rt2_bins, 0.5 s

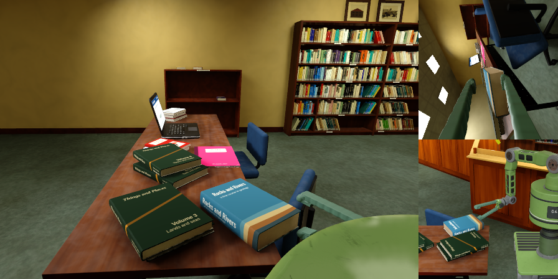R -98 -568 68, 50 -85 -16, -6 15 -99, 82. Camera 208 0 468, -6 -95 -30, -100 6 1

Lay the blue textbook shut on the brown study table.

0 164 133 131 186 166 136 155
